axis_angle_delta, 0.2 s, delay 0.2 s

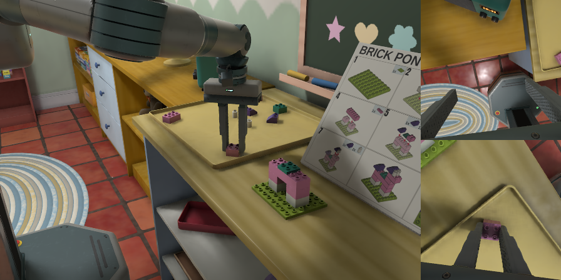R 534 -427 25, 0 0 -100, -73 68 0, 30. L 489 183 317, 0 0 -100, 0 -100 0, 128. Base. Camera 133 -1222 442, 36 84 -41, 91 -41 -5

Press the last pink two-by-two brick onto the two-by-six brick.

right position: 0.0 -2.6 4.1; rotation: 0.01 -0.11 0.99 3.5; gripper: 0.0
left position: 0.0 0.0 0.0
base: 0.0 0.0 0.0
